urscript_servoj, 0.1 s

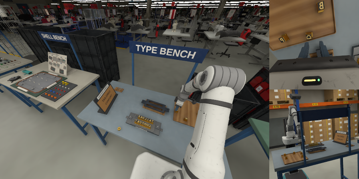R joints -2 40 101 0 39 103, 609 23 78, -1 0 -100, -98 19 1, 32. Torso joints 594. Base. Head 23 42. Camera 1 182 753, 68 29 -67, 39 -92 0
servoj([-0.0408, 0.7048, 1.7550, 0.0042, 0.6870, 1.8027])
rq_move(180)
set_torso([0.594])
set_base([0.000, 0.000, 0.0000])
set_head([0.3998, 0.7330])

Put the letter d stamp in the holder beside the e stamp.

servoj([-0.0075, 0.7450, 1.7156, -0.0047, 0.6813, 1.7815])
set_base([0.000, 0.000, 0.0001])
